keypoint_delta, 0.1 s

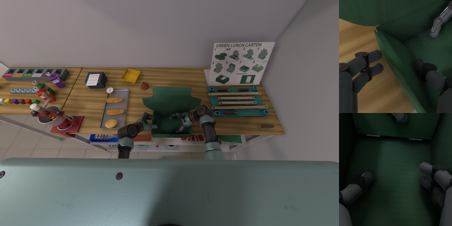R 23 739 310, -72 70 0, -9 -9 99, 70, tips 0 -43 145, 12 43 147, -12 45 146. L -104 710 331, 41 68 61, 83 0 -56, 47, tips 0 37 145, 12 -28 146, -12 -26 147. Base. Head 1 62. Camera 761, 0 88 47, 100 0 0

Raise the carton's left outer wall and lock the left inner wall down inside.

R499512496503503498502501507t500499501i500500500m500498500 L500501501496500502504500497t500500501i500504500m500505500
